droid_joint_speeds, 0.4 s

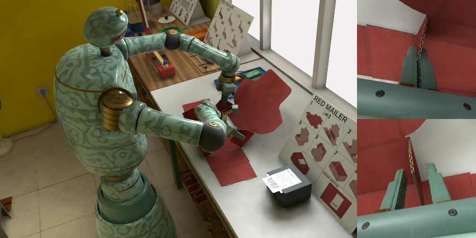R joints 84 33 -105 112 51 -86 121, 535 -121 854, 65 1 -76, 0 -100 -1, 30. L joints 93 17 -106 63 131 -96 73, 547 122 857, -20 -1 -98, -1 -100 1, 2. Torso joints 303. Base. Camera 109 -1281 1845, 12 81 -58, 96 -24 -13

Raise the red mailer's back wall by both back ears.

[-0.02, 0.01, -0.02, 0.12, 0.06, -0.13, 0.12, 0.55, 0.06, 0.19, -0.04, 0.48, -0.38, 0.31, 0.20, 1.00, 0.000, 0.000, 0.000, 0.000]
